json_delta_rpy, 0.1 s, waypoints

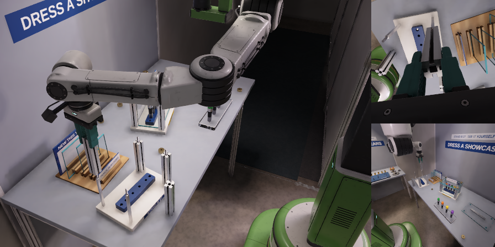R 664 455 310, 1 0 -100, 99 -13 1, 26. Base. Camera 134 971 906, 32 -72 -61, -91 -42 1

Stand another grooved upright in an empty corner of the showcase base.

{"arm": {"position": {"x": -0.1, "y": 0.2, "z": -1.8}, "rotation": {"roll": -0.3, "pitch": 0.0, "yaw": 0.3}, "grip": 0.01}, "base": {"forward": 0.5, "left": -0.2, "turn_left": 0.0}}
